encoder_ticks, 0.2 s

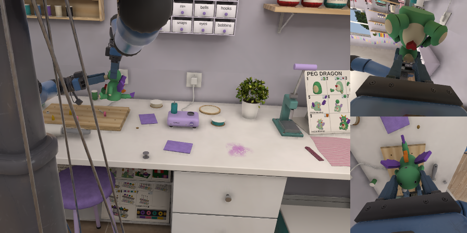R joints -29 62 38 8 -99 -78, 642 135 238, -6 14 -99, -95 -32 1, 59. L joints 21 27 50 103 -94 -101, 624 188 220, 33 -92 22, 94 34 -2, 34. Torso joints 676. Base. Camera -530 -437 626, 88 21 -42, 25 -97 4
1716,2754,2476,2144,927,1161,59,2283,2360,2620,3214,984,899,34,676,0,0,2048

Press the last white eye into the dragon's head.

1715,2753,2482,2145,923,1162,49,2318,2371,2600,3186,951,910,34,676,0,0,2048
